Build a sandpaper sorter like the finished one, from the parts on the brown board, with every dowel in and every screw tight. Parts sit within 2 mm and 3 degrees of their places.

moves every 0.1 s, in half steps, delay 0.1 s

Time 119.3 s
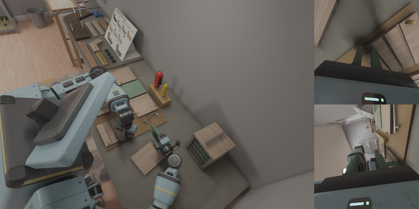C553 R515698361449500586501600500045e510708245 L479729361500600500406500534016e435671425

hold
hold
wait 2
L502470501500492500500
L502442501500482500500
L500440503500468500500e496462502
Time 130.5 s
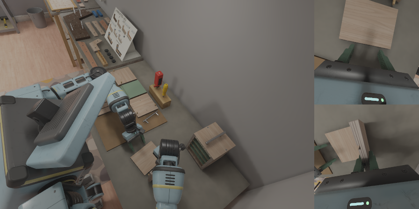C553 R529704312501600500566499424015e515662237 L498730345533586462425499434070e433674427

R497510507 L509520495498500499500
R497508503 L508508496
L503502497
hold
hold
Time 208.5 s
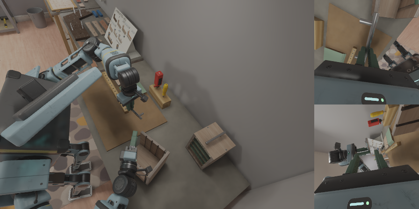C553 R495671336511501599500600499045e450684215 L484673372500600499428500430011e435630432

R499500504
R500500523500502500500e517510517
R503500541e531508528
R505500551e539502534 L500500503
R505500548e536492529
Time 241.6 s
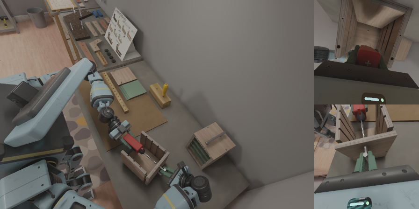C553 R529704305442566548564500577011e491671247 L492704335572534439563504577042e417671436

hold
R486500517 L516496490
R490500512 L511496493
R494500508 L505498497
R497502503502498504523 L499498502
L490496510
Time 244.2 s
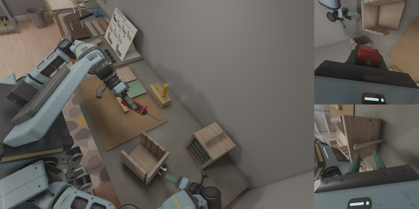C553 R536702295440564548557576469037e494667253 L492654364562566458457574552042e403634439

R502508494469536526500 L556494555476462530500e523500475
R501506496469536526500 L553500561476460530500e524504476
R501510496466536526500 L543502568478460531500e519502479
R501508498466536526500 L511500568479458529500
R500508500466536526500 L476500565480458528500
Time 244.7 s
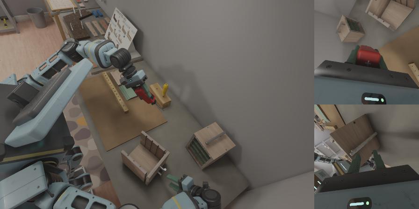C553 R537704294440564548521570432037e494666253 L504654381555575465423563514042e407635434

R497510500466536526500 L444500553480456528500
R497510500467536528500 L426500538482456529500
R500510500469536526500 L419502527482456529500e454492538
R502510501467536525500 L419508524482456529500e462510541
R499510504466536526500 L424518531483454527500
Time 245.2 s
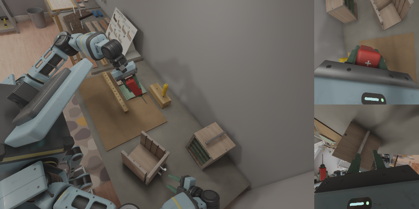C553 R537707294441564549483549415037e493667253 L487655391548583471413541474042e397632442

R499510504467536528500 L432528540484454526500e461514538
R497510503467536528500 L445542546484452526500e470526537
R499510504466536526500 L460552550487452526500
R499514507469534526500 L473560553488452524500
R498522512472530521500 L480564550488452524500
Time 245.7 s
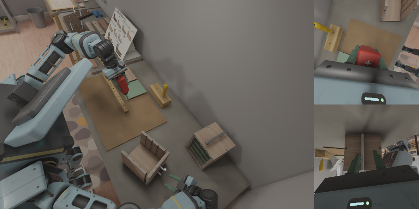C553 R536710296441564549443509418037e494667253 L472667404537590479430513429042e387638453

R495538522484518513500 L485564544491456521500
R493550531 L489558535492462517500e491514511
R494542526 L492540522496474512500e496506505
R499520514 L497518510498488506500e499502502
R499506504
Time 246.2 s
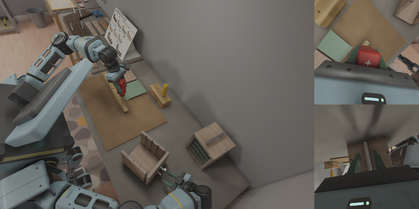C553 R535719301441564549436500423037e494671255 L469680412530594483453499412042e385642456

L499500502
hold
hold
hold
L502502501
L503506503
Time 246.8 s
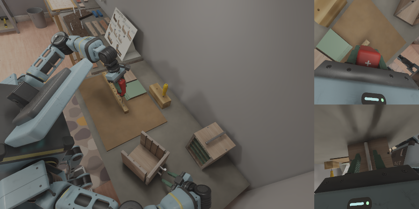C553 R535720302441564549436500423037e494671255 L469681412530594483453499412042e385642456

L503506503501500498500
L503506503
L500506503
L499508502
L500508500500502500500
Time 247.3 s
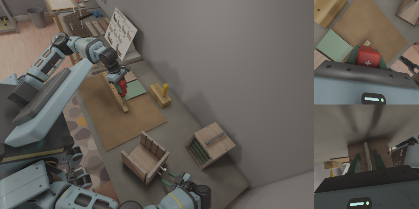C553 R535719301441564549436500423037e494671255 L470683413531594484453500412042e385643457

L500508500
L502506501
L500506503
hold
L497504503
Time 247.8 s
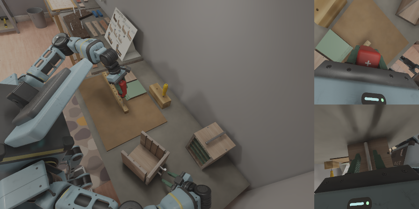C553 R535719301441564549436500423037e494671255 L470684413531594483452500412042e385644457

L497502500
L496502499
L498504496
hold
L503504497
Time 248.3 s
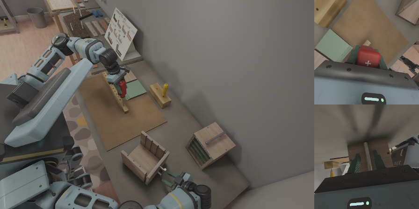C553 R535719301441564549436500423037e494671255 L470684413531594484452500412042e384644457

L504502498
hold
L503504503
L500504503
L499504502
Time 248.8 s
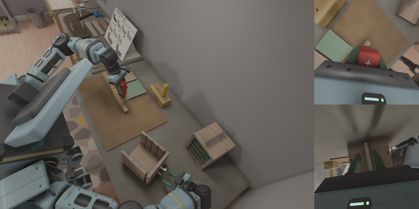C553 R535719301441564549436500423037e494671255 L470684413531594484452500412042e385644457

L497496500
L500488500
L500478500
L498472499
L500470500
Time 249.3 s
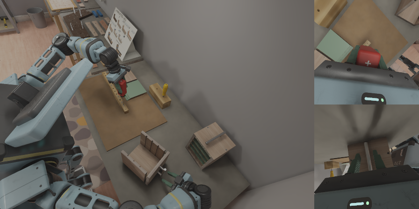C553 R535719302441564549436500423037e494671255 L470681413530594484452500412042e385643456

L500474500e501484493
L500484500e499486494
hold
hold
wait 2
L502490478505520491500
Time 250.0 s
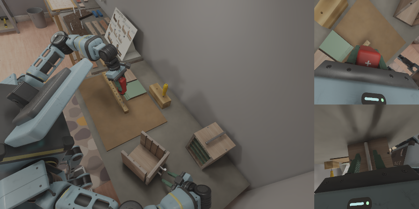C553 R535720301441564549436500423037e494671255 L470678413530594484452500412042e385641456

L507480457509542482500
L509478448510550478500
L510478449510548478500
L509478451512548476500e509500495
L509478448515548476500e509494492
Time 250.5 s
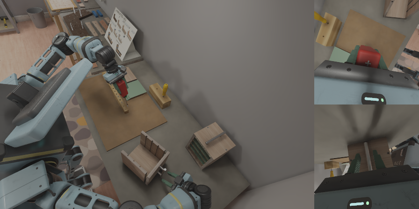C553 R535720301441564549436500423037e494671255 L472674403538590479427515433042e387642455

L507478449515548476500e511498493
L507480449515548476500e513502493
L509482451516546474500e512504494
L509484448517544473500e515502491
L509484448517544473500e515502491
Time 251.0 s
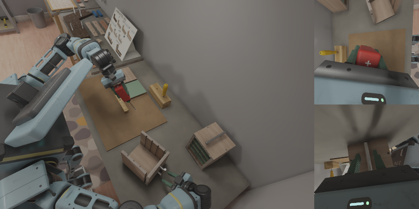C553 R535720302441564549436500423037e494671255 L474669389547583471412541475042e390642453

L510486446518544471500
L509488448520542470500
L507490447520542470500
L507492447521542471500
L509494448522540469500e519500487
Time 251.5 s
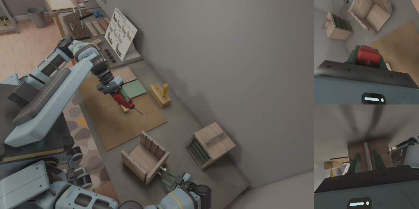C553 R535719301441564549436500423037e494671255 L476666375556575464426565518042e395643450

L507494447521538468500e517498485
L507496447522538466500e519504487
L507504449524538468500e521504484
L509510451525536466500
L507520454525534466500
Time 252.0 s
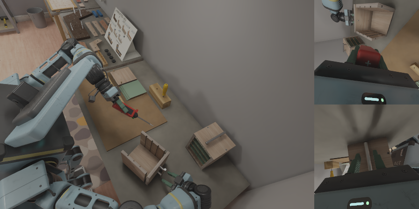C553 R535719301441564549436500423037e494671255 L479665360563565457461574555042e400644446

L504526460525534466500
L504532467525534463500
L504540473526532462500
L503542477527530463500
L502544481527530463500
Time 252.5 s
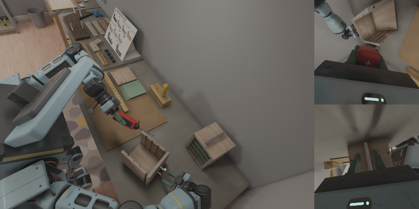C553 R535720302441564549436500423037e494671255 L480675349568553450511561579042e406651445

L501546486527530463500
L502546488527528463500
L500546490527526460500
L501546493528524459500
L501548496528524459500
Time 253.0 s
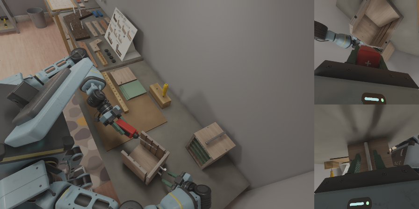C553 R535719301441564549436500423037e494671255 L481686346571542444546532583042e407659446

L500550497526522462500
L500570500519514474500
L500590500509506489500
L500602500503502497500
L500604500
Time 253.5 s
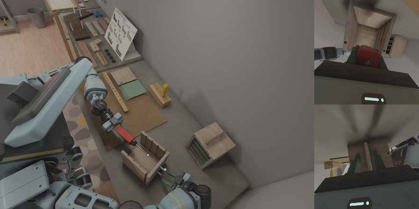C553 R535719301441564549436500423037e494671255 L481704345572534440564501577042e407676447

L499604502
L498594499
L510560490
L522520482
L517498485
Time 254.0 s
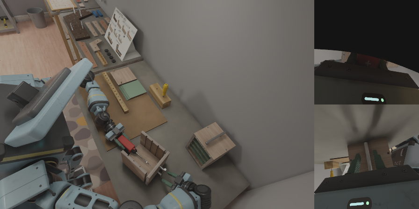C553 R535719302441564549436500423037e494671255 L482729344572533440564501577042e405698444

L507498495
hold
hold
hold
R489510507
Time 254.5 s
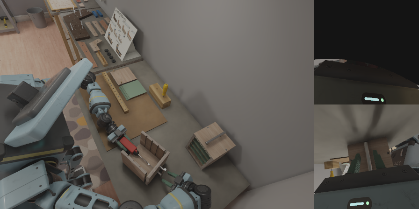C553 R535719301441564549436500423037e494671255 L485729342572534440564501577042e407697442

R480518515
R476522517499502502500
R477520515
R485512509
R495502503
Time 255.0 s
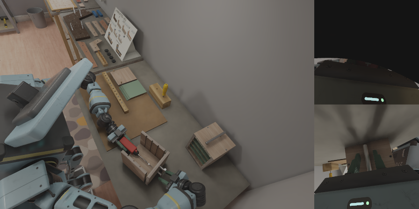C553 R531724305441564549436499423037e493671251 L485729342572534440564501577042e407697442

hold
R500500500500500500463
R500500500
hold
hold
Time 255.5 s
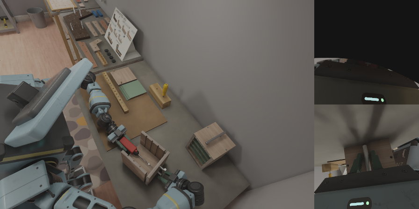C553 R530724305441564549436499423020e493671250 L485729342572534440564501577042e407697442

hold
hold
hold
hold
hold
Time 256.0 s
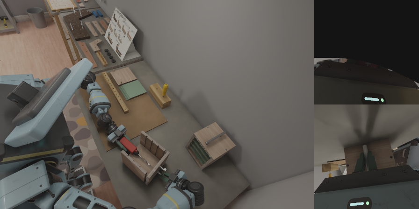C553 R530724305441564549436499423011e493671250 L485729342572534440564501577042e407697442

hold
hold
hold
L505494494498500499500
L513490487
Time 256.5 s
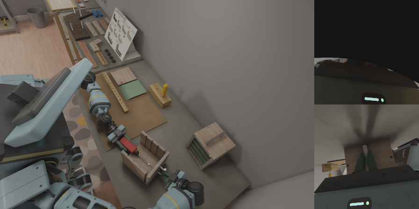C553 R530724305441564549436499423011e493671250 L485729342572534440564501577042e407697441

L516492487
L513496490
L509498492
L507498495
L505498497
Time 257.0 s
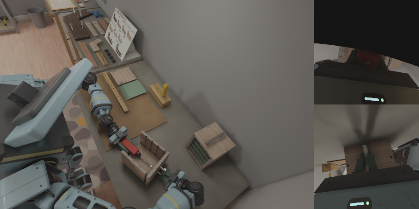C553 R530724305441564549436499423011e493671250 L488728339572533440564501577042e410696439

L504498495
hold
hold
hold
L504498498
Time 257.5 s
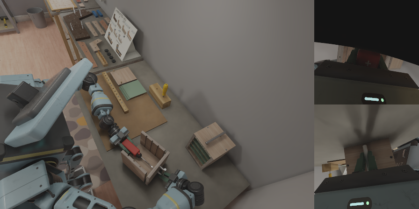C553 R530724305441564549436499423011e493671250 L489728338572533440564501577042e411696438

L509498495
L511498493
L511500493
R499500502 L508500493
R496500505 L506498492
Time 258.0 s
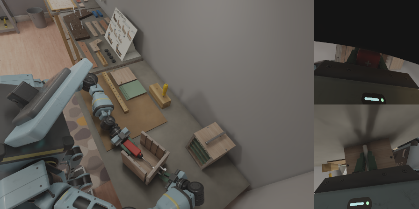C553 R530724305441564549436499423011e493671250 L491728337572533440564501577042e412696436

R493500505 L507498495
R491500508 L508498493
hold
hold
L508498493
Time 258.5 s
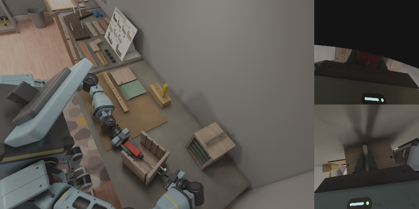C553 R530724305441564549435499424011e493671250 L491728337572533440564501577042e413696436

hold
hold
hold
hold
hold
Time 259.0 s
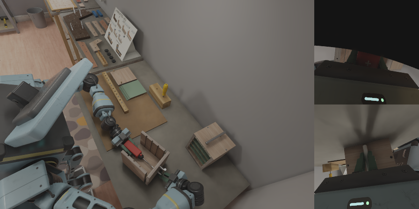C553 R530724305441564549435499424011e493671250 L491728336572533439564501577042e413696436

hold
L508496493
L509496492
hold
hold
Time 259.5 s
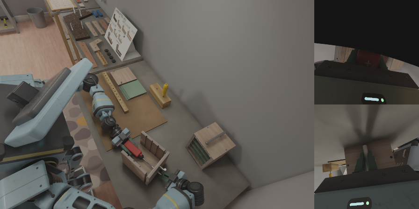C553 R530724305441564549435499424011e493671250 L492728336572533439564501577042e413696435

hold
hold
hold
hold
R488500511 L509496492
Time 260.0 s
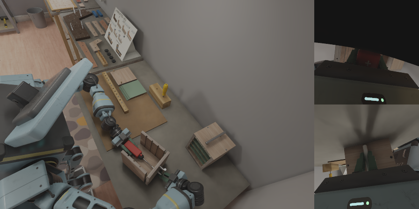C553 R530724305441564549435499424011e493671250 L492728336572533439564501577042e413696435

R486500511 L513496490
R483500515 L516496487
R481500518 L517496485
hold
hold
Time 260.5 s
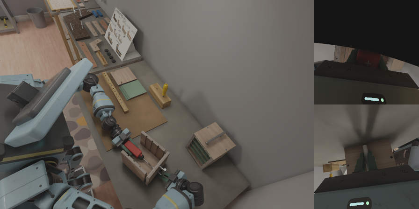C553 R530724305442565549434499424011e492671249 L492728336572533439564501577042e413696435

hold
L517496485
hold
hold
hold
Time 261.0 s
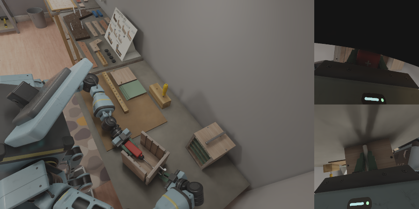C553 R530724305443565549434499424011e492671249 L492728336572533439564501577042e413696435

hold
hold
hold
L516496487
hold
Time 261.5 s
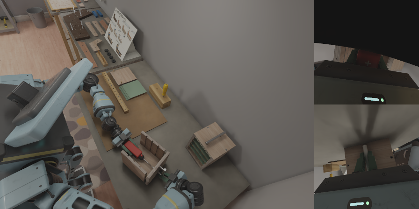C553 R530724305443565549434499424011e492671249 L492728336572533439564501577042e414696435

L516496487
hold
L516496487
hold
hold
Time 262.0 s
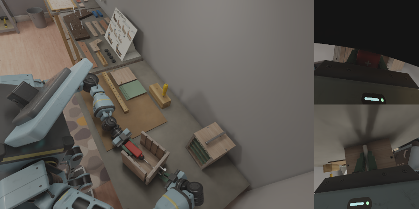C553 R530724305443565549434499424011e492671249 L492728336572533439564501577042e414696435

L516496487
hold
hold
hold
L517496488
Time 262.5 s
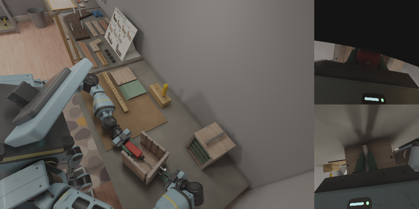C553 R530724305443565549434499424011e492671249 L492728335572533439564504577042e414696435

hold
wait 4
L519496487
hold
hold
hold
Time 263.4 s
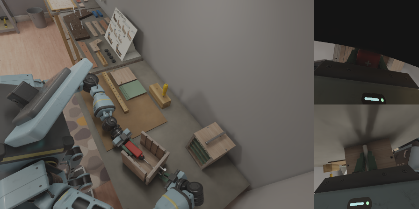C553 R530724305443566549434499425011e492671249 L493728335571533438564504576042e414696435

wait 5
L519496487
hold
hold
L520496485
hold
hold
hold
hold
R485500516 L514496489
R490500512 L511496493
R494500508 L505496497
R499500504503498503523 L500496500
L490498510
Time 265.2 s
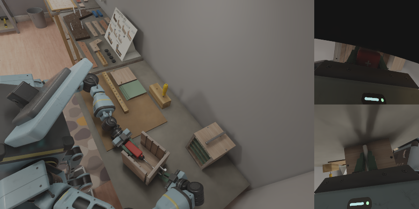C553 R530724305442565549435499424011e492671249 L492728335572534439564502577042e414695434

R501498498 L481498518
R509488492 L483498515
R518478484
R524476480
R524476480 L496494502
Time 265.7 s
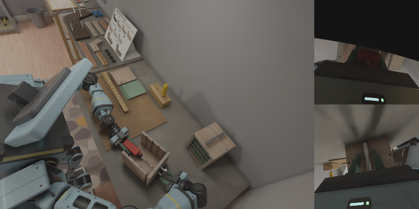C553 R533721303441564549435500424034e493671251 L490727338572533440564501577042e411696437

R513474490 L478462518
R503472497 L457428534
R500472500 L446410541
R500472500 L446410541498500499500e462430554
R500474500 L452412546e454430550
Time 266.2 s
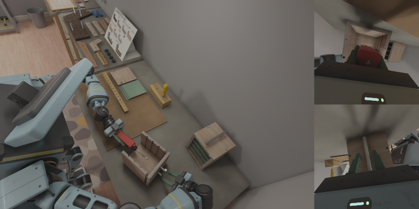C553 R535714301441564549435500424034e494669253 L480712345573533440564501577042e407685446

R500472500 L458416556e444424550
R500472500 L469422570e434418547
R498474499 L482430583e425416542
R497474500 L495442591499500502500
R497474500 L506454595496496505500
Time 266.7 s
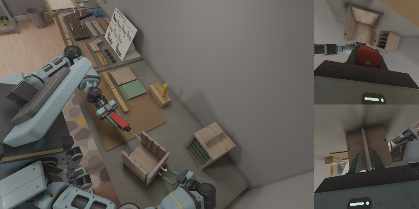C553 R535707301441564550435500424034e493666253 L472692363572533439564501577042e391664459

R497474500 L513470580485484516500
R497472500 L513482560475474528500
R497472500 L512490548470468534500
R497474500 L512492546468466533500
R497474500 L513492544468466533500
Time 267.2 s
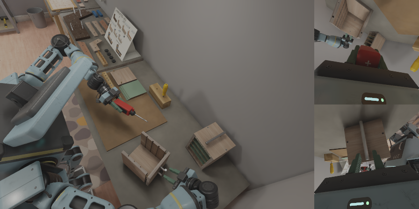C553 R534699301441564549435500424034e493663252 L475686382576539447544529585042e378650462

R497474500 L513492544466466532500
R490476502 L513492544468466530500
R483482505 L510494544468464530500
R482482503 L510492544468464530500
R482482503 L510494544467462528500
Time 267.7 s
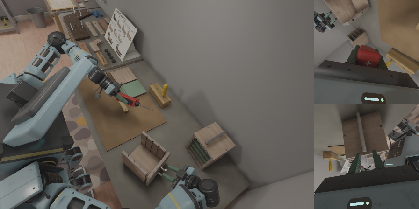C553 R532693302441564549435500424034e492661250 L478685394578548460502562578042e375646462

R481482505 L513492544467462525500
R481484505e491484485 L512494543467462525500
R482484503e493488487 L512492546467460525500
R482484503 L510492544467460525500
R479488506500498500500 L512490543468458523500e502486494
